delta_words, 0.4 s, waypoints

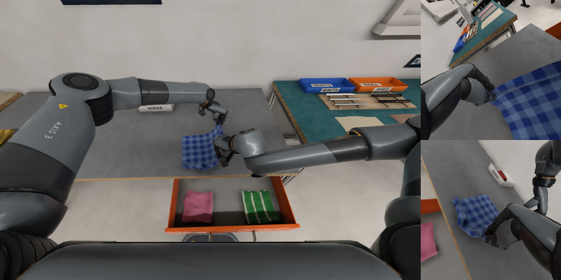R 44 516 319, 0 100 -1, -55 1 83, 0, tips 15 37 124, 24 49 124, 6 52 125, -13 47 121. L 44 517 517, 0 100 1, -96 1 -28, 0, tips 16 -42 124, 24 -53 125, 6 -52 126, -13 -48 121. Base. Head 0 52. Camera 1419, 0 79 62, 100 0 0

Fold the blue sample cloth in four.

R right 40 down 33 cw 1t504517493i499491496m500495497r500500500 L right 38 down 32 away 1 ccw 2t503481493i499512495m500507497r499499500 B500500500 E500500
